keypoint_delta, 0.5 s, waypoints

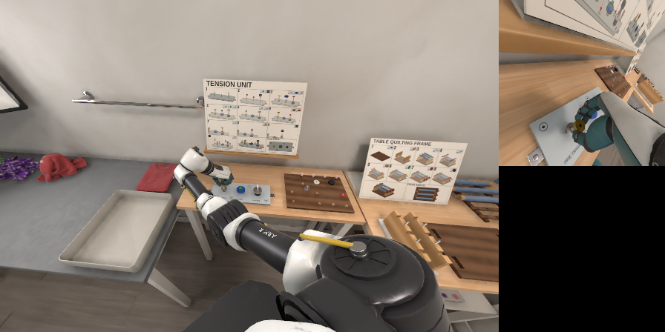R -120 612 545, 0 100 0, 92 0 39, 17, tips 15 30 124, 24 61 126, 6 62 125, -10 41 57, -22 42 51. Base. Head -37 41. Camera 1483, 1 67 74, 100 -1 0

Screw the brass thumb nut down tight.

R501500500487500489511500509t499492500i501509500m500506500r500499503l500499503 B501500500
